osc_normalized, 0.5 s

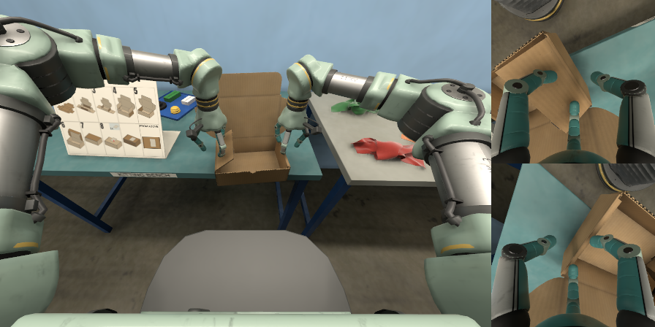R 564 -150 94, 0 1 -100, -9 100 1, 60, tips 0 -38 147, 32 19 146, -33 19 147. L 528 106 115, 0 0 -100, -10 100 0, 60, tips 0 39 147, 34 -16 146, -34 -16 146. Base. Head 0 47. Camera 102 1 491, 68 0 -73, 0 -100 0

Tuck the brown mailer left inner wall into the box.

[0.000, -0.002, 0.000, 0.000, 0.000, 0.000, 0.11, 0.000, 0.000, 0.000, 0.000, 0.000, 0.000, 0.000, 0.000, 0.000, 0.006, -0.032, -0.244, 0.000, 0.000, 0.000, 0.09, 0.000, 0.000, 0.000, 0.004, -0.017, 0.006, -0.007, -0.008, 0.003, 0.000, 0.000, 0.000, 0.000, 0.000]
